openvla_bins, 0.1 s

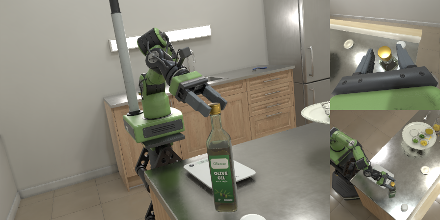R 125 -8 743, 63 60 -49, -73 26 -63, 56. Camera 460, -16 -96 -22

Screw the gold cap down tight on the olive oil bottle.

128 128 128 128 128 128 43
